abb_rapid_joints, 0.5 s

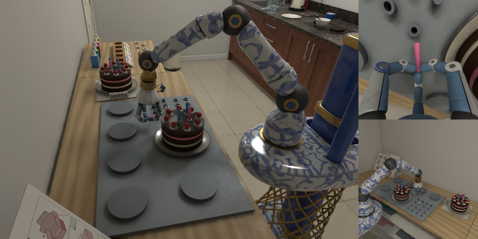R joints 34 38 18 87 -10 53 -116, 559 -191 47, 7 2 -100, -19 98 1, 9, tips 0 -13 132, 11 6 132, -10 6 132. Torso joints 494. Base. Camera 631 716 645, -19 -82 -55, -98 21 2
MoveAbsJ [34.3,38.3,17.6,87.3,-10.2,52.6,-115.6], vmax, fine, tool0;
g_MoveTo 8.6;
Set_thumb [0.0,-12.6,132.3];
Set_index [11.1,5.9,132.3];
Set_middle [-9.9,6.1,131.6];
Set_torso [494.1];
Set_base [0.0,0.0,0.0];

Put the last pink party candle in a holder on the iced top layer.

MoveAbsJ [45.3,33.5,22.3,98.2,1.8,35.2,-115.7], vmax, fine, tool0;
g_MoveTo 6.2;
Set_thumb [0.0,-11.3,131.4];
Set_index [10.1,3.9,131.2];
Set_middle [-9.9,5.1,131.6];
Set_base [0.0,0.2,0.0];
